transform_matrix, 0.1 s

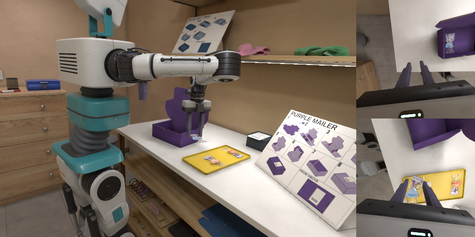R 391 -259 118, -1 0 -100, 89 -45 0, 49. L 460 240 210, 0 0 -100, 0 -100 0, 30. Base. Camera -373 -859 459, 71 66 -26, 69 -72 5
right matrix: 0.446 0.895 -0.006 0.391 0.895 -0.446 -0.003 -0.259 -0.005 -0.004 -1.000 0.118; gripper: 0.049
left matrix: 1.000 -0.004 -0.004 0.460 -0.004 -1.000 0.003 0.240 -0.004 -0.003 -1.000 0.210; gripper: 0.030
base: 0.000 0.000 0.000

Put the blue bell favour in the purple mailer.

right matrix: 0.581 0.814 0.000 0.409 0.814 -0.581 0.004 -0.233 0.003 -0.002 -1.000 0.118; gripper: 0.045
left matrix: 1.000 -0.004 -0.004 0.460 -0.004 -1.000 0.002 0.240 -0.004 -0.002 -1.000 0.210
